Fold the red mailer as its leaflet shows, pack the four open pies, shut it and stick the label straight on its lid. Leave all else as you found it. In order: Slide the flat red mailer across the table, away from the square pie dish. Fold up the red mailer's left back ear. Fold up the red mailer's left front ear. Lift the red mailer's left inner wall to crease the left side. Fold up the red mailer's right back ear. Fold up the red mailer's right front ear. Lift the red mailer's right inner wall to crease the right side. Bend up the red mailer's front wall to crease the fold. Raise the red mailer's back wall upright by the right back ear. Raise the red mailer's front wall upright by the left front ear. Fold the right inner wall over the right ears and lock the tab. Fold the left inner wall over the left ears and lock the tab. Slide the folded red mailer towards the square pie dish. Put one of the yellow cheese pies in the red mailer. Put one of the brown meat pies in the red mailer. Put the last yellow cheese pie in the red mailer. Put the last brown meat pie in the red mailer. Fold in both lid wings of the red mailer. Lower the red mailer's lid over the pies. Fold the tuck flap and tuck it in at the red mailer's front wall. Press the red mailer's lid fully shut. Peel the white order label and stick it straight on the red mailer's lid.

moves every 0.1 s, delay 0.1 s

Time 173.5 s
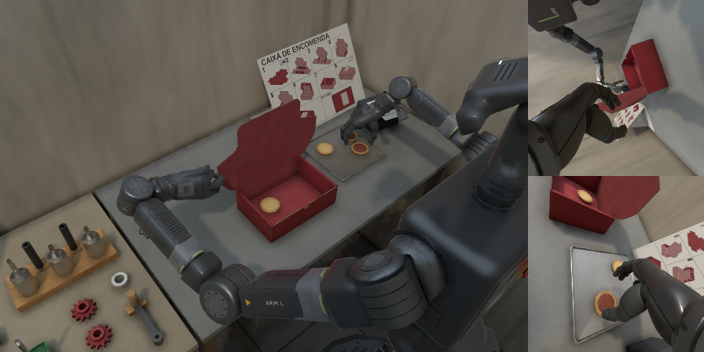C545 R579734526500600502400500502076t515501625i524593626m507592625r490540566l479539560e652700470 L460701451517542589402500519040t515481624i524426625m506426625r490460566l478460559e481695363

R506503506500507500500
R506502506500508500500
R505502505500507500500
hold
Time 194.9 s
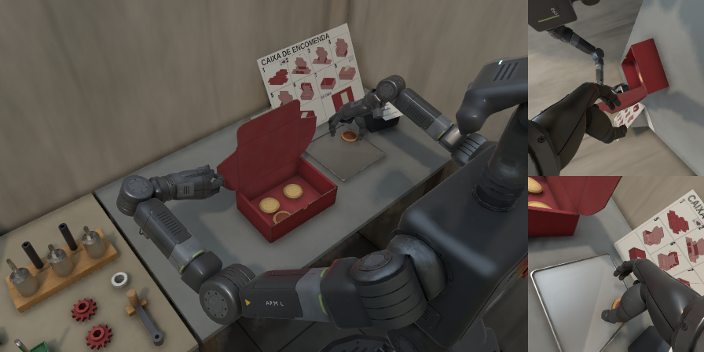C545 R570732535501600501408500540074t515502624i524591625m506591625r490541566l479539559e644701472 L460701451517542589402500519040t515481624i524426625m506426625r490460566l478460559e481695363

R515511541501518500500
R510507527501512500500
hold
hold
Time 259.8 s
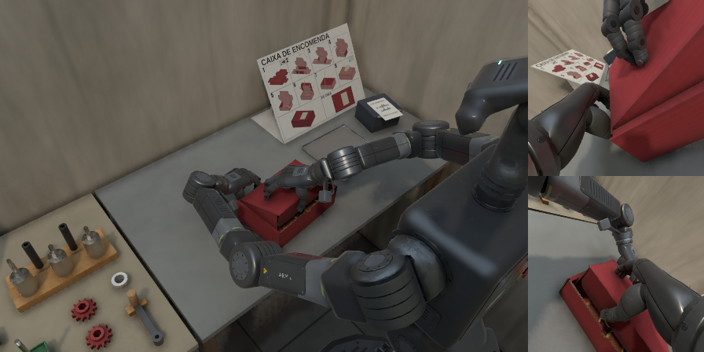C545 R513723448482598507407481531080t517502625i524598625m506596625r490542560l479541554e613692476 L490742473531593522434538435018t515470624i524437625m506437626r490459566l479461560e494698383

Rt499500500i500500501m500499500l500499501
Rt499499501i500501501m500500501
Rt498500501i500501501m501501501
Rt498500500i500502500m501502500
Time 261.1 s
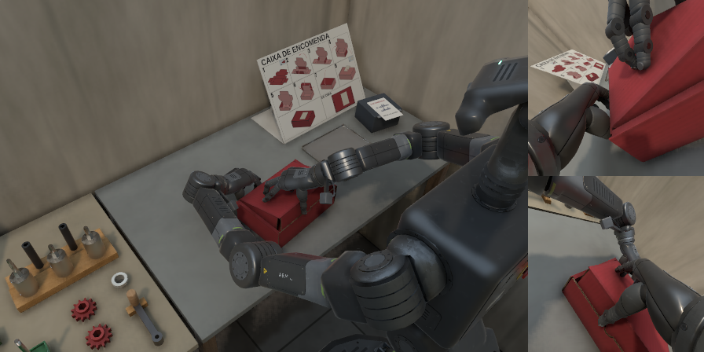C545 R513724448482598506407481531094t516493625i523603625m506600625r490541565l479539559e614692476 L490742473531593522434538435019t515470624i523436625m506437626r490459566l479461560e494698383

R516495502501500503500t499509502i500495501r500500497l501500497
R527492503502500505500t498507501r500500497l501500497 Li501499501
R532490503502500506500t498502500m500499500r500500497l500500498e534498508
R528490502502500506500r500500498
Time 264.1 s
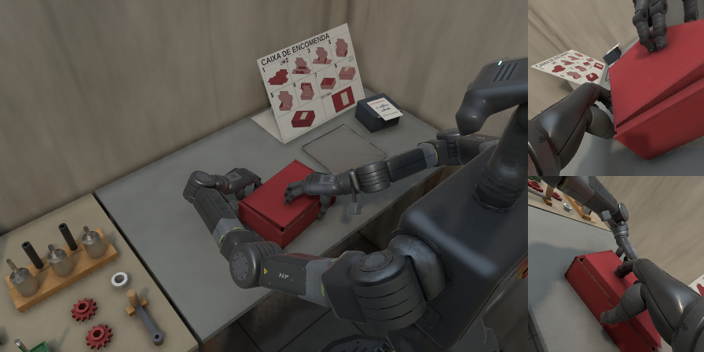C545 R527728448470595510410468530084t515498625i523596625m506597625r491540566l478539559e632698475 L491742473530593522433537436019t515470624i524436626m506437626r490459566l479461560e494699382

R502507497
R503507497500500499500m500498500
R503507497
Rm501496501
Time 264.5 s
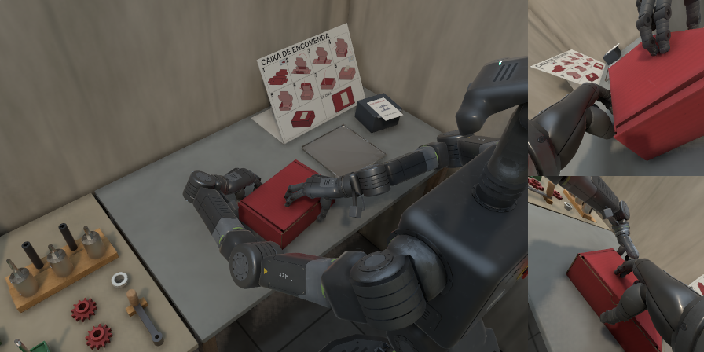C545 R527730448469595511410467530086t515498625i523597625m506599625r491540566l478539559e633699474 L491742473530593522433537436019t515470624i524436626m506437626r490459566l479461560e494699382

R502506498i501498501m501494501
hold
Rm500495501
Rm500494501
Ri500499500
Rm500493501
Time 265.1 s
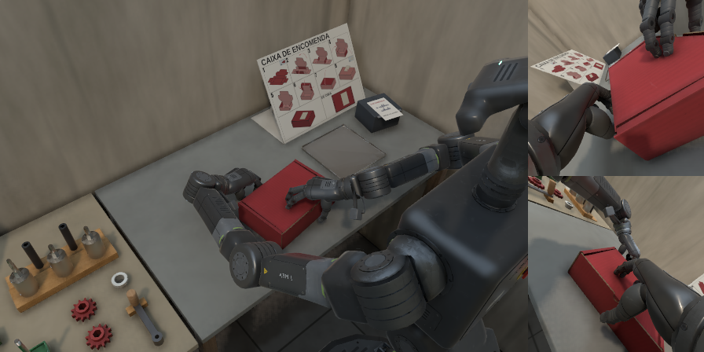C545 R528731447470595511410468530084t515498625i524596626m506598625r491540566l478539559e634699474 L491742473530593522433537436019t515470624i524436626m506437626r490459566l479461560e494699382

R501500499t500501499m500495500 L500497499
R501492499t500503500i499500500m500498500 L496489498
R502484500t500510501i499496500m500494500r500500498l501500499e497489507 L492479496
R504478502t501522501i499489501m500489500r500500497l501500497 L488469493
R506479505t501525499i499487500m500488499 L486464489
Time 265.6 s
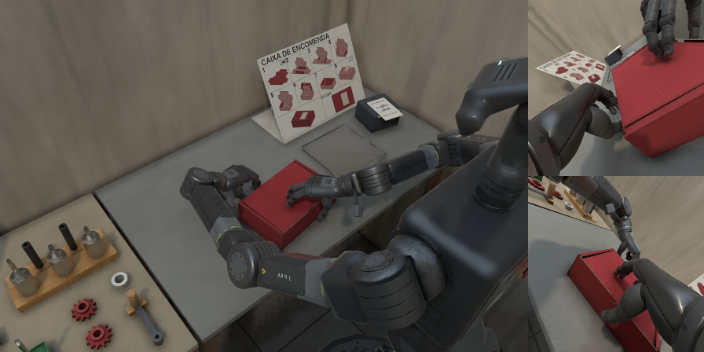C545 R528727448470595510410469530069t515507625i523591626m506592625r491540565l479539558e633696476 L488735472530593523433537436019t515470624i524436626m506437626r490459566l479461560e492697381

R506482505t500495499i500501499m500499500r500500502l500500502 L486463485499499500500
R506483505t499489499i501501499m500501500l500500503 L486463480499498501500
R506484506r499500502l500500502 L488468469497494502500
R506485509t500499500i501497500m500497500l500500501 L490475458495491504500t500501500i500499499m500498499
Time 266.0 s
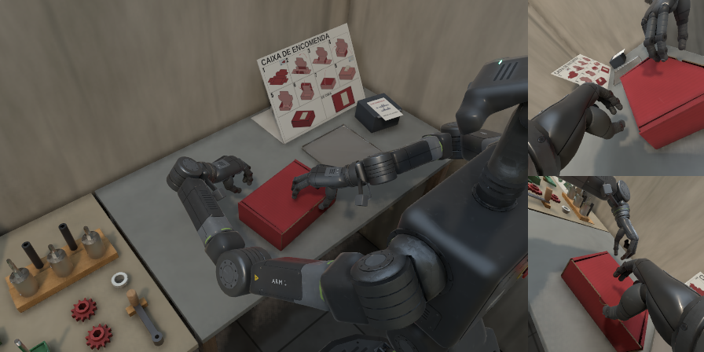C545 R531720450470595510410469530066t515507625i524588625m506588625r490540566l479539559e635692478 L482722464528593522435535433019t515470624i524436626m506437626r490459566l479461560e486697373

R507488512501502501500t500503500i500499500m500498500 L492482454494489505500
R508492517502503501500t500512499i499495500m500495499r500501498l500500499 L494486458495490504500t500502500i500498500m500497500
R508495520503504502500t500503500i500496500m500496500r500501500l501500500 L496492466496491504500t500503500i500497500m500497500
R508495522t500509500i500493500m500494500r500500499l500500499 L498497472496492503500t500503500m500497500
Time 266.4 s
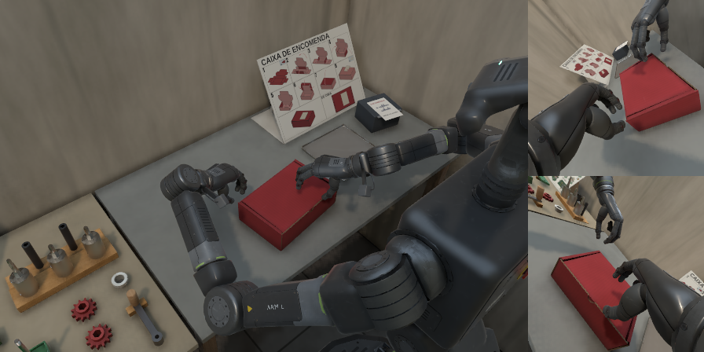C545 R533717457470594514411467532054t515514624i523584625m506583625r490541565l479539559e639690479 L479716447519596519444526422023t515472624i524434625m506434625r490459566l479461560e482701355

R508496521502503501500t500499500i500498500m500499500r500500501l500500501 L499500476496492503500t500504500i500496500m500496500
R508495522502504501500t500504500i500498500m500498500 L499501476496492503500i500498500m500498500
R508495521503504502500t501514498i499493499m500493499r500500499l500501499e513492503 L499501476496493503500t500505500i500495500m500495500
R508495520503503502500t500503500i500495500m500495500r500500501l501500500 L498501475496493503500t500503500i500498500m500498500e496498472
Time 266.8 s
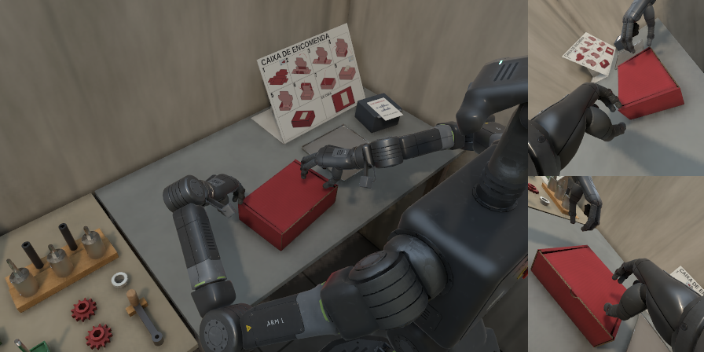C545 R536715465469593517413464535046t515518624i523579625m506580625r490540566l478539559e645687480 L478717438513598515451520415031t515476624i524430625m506430625r490459566l479461560e481702344

R508495520502503502500i500496500m500496500 L498501475496492504500t500506500i500494500m500495500
R507495521502503502500t500501500i500498500m500499500r500500501 L498501475496492504500t500502500i500498500m500498500
R508495521502504501500t499500500i500498500m500499500 L499501476496492503500t500506500i500494500m500494500
R508495520502503501500t500503500i500498500m500498500 L498501476496493503500t500502500i500498500m500498500
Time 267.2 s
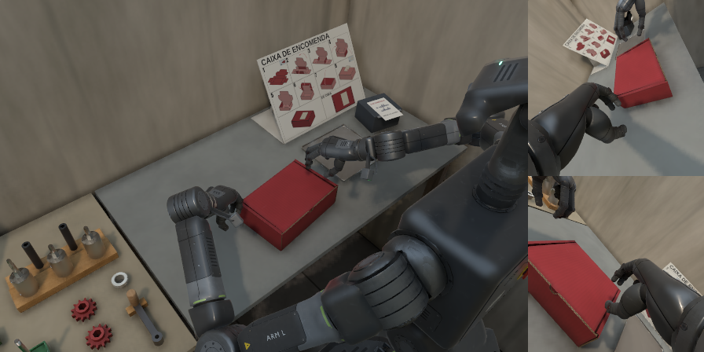C545 R539714474468592522416461538038t515522624i523574625m506576625r490540566l479539560e650684481 L476718428507599511460513409040t515480624i524426625m506426625r490459566l479461560e480701333

R505496512502502501500t501512498i500493499m500493499r500500497l500500498 L498501476496493503500t500506500i500494500m500494500
Rt500499500i501500500m500500501r500500499l500501500 L498500477496493503500
R501500500t500506499i500496500m500497500r500500499l500500499 L500500485497495502500
Rt499493501i500502501m500501501r500500501l500500501
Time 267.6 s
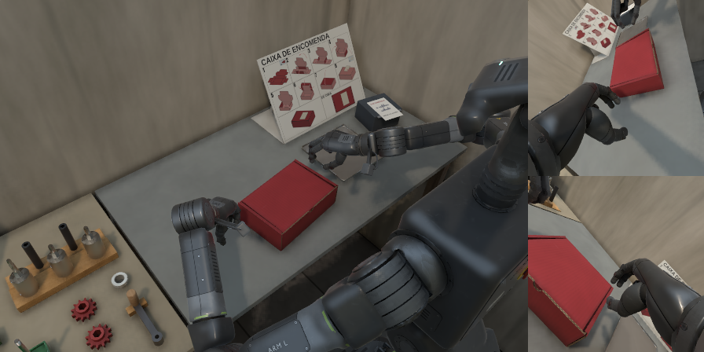C545 R540713477467591524417460539031t515526624i524572625m506573625r490540565l479539559e652683481 L475718420502600507468507405051t514486624i524420625m506420625r490459566l479461560e480699325

Rr500500501
hold
L501499500
hold
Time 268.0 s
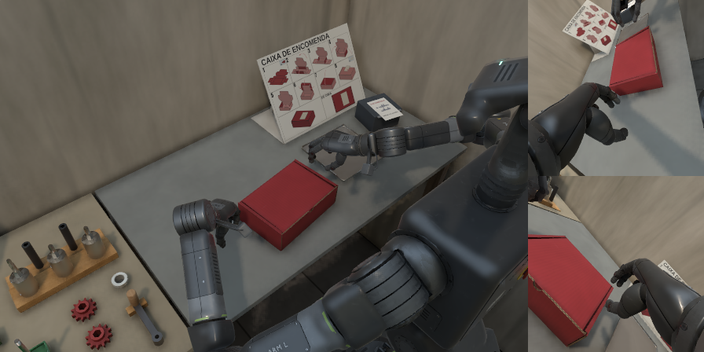C545 R540713477467591524417460539036t515522624i523572626m506572625r490540566l479539559e652684481 L475718420502600507468507405051t514486624i524420625m506420625r490459566l479461560e480699325

Lt501500500
Lt516493501i500489500m500495501r500501501
Lt542473494i501471495m500480502r500502515l500501504
Lt553450478i502454485m500457497r496477547l496493528
Lt539433461i502450474m499440482r492425549l488461544
Lt498431454i501465477m498453480r492395515l479424525
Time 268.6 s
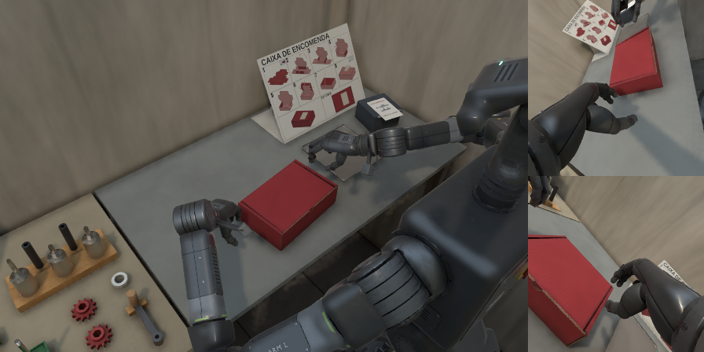C545 R540713477467591524417460539036t515522624i523572626m506572625r490540566l479539559e652684481 L475718420502600506468507405052t563454614i526384617m506389626r489454598l481459577e480699325

Lt485453467l482428502
Lt489480484i500494494m499490491l494452482
Lt495495496m500493494r501492491l499483487
R503499502500501500500t500502500i500498500m500498500 Lt497499500m500495495r500497496l501493493
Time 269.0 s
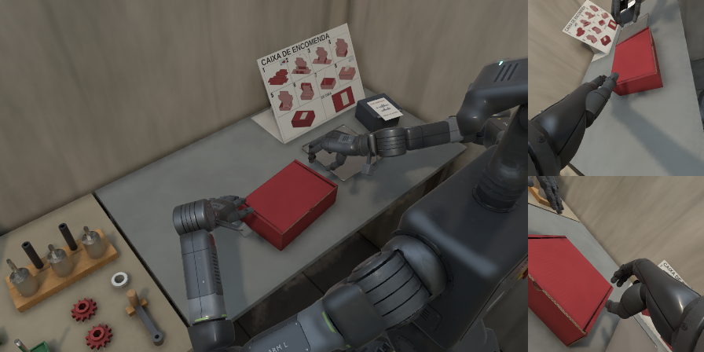C545 R540713477467591524417460539036t515522624i523572626m506572625r490540566l479539559e652684481 L475718420502600506468507405028t559397574i526357598m504351606r482357600l459382590e480699325

R516500512504506503500t501505499i500497499m500498499 Lm500497497
R530502523508511505500t500502500i500498500m500498500
R540504529510514507500t500504499i500497499m500498499
R542504530510515507500t500499500i500500501m500500501e538498486
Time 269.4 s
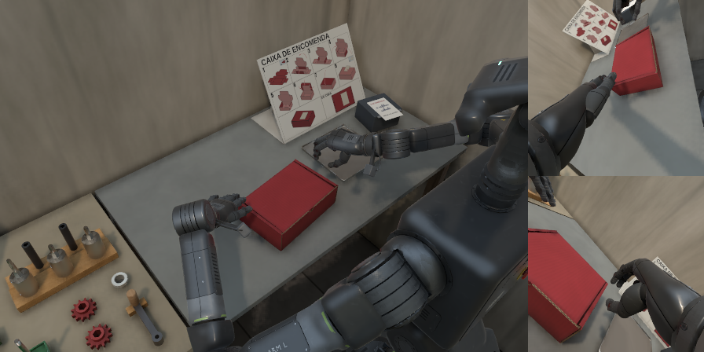C545 R547714483466588533423454543030t515525624i523570625m506570625r490540566l479539559e662684477 L475719420502600507468507405030t555396575i526357597m504347602r482358601l460378585e480699325

R541504530510515507500e534495486
R539504530511515507500t500498501e530496486
R540505531511515507500e528495486
R540505531511515506500i500500499
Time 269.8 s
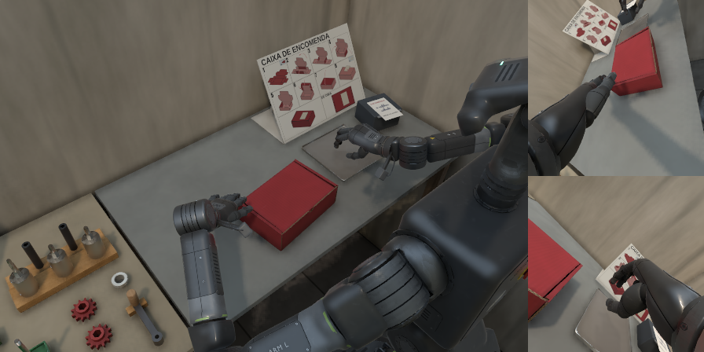C545 R563715496466579552438440550031t515524624i524570626m506570626r490540566l479539559e674682471 L475718420502600507468507405030t555396575i526357597m504347602r482357601l460378585e480699324

R539505531510515506500
R539505531511515507500
R539505532511515507500
R539504532511515507500
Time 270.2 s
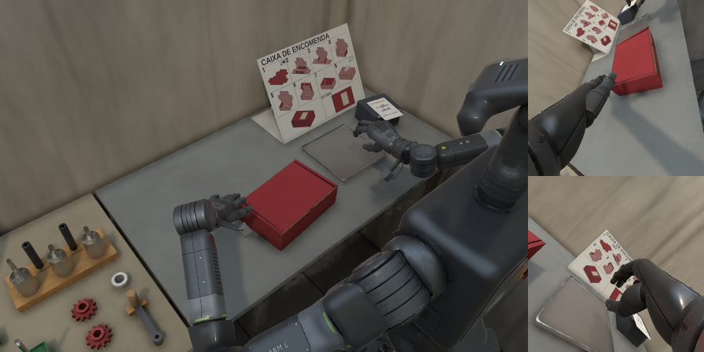C545 R579717509472567568454428552032t515524625i524570625m506570626r490540566l479539559e681681467 L475718420502600507468507405030t555396575i526357597m504347602r482357601l460378585e480699325

R538504531510515507500
R538505531510515506500e504500497
R538506532510515506500e502501498
R537507533510513506500
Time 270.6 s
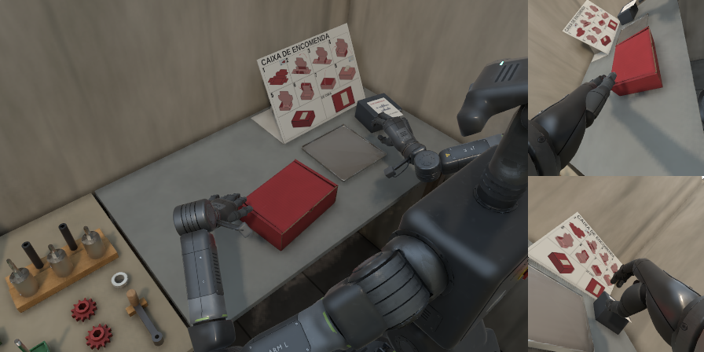C545 R595718522481555582471418549032t515524625i524570625m506570626r490540566l479539559e684681465 L475718420502600507468507405030t555396575i526357597m504347602r482357601l460378585e480699325

R534513533506508504500
R532519535
R530522536
R527522534
